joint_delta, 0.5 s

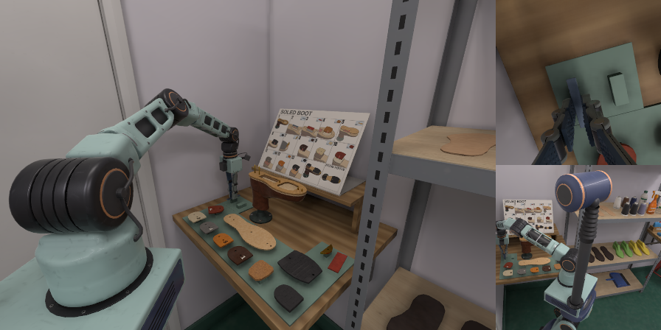R joints -6 71 -33 53 35 63 23, 689 -96 828, 1 -1 -100, -72 -69 0, 12. Torso joints 375. Base. Camera -234 -275 1284, 94 11 -32, 10 -99 -4

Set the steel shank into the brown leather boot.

R482411451530498574680495
